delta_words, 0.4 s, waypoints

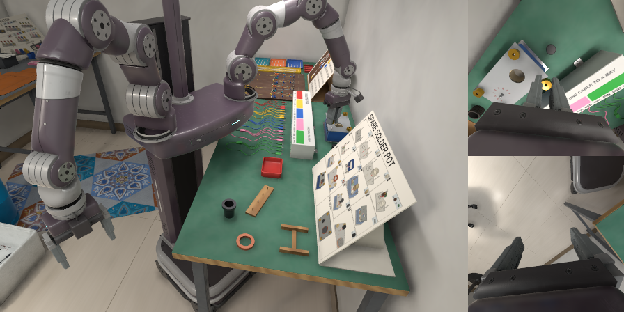R -329 542 403, 0 100 0, 70 0 71, 94. L 411 574 1052, -1 100 -1, -89 -2 -45, 19. Base. Camera 1482, 0 58 81, 100 0 0

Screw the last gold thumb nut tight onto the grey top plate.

R right 0 L right 11 down 15 away 12 tipaway 1 ccw 2 tipright 1 close 19 B500500500
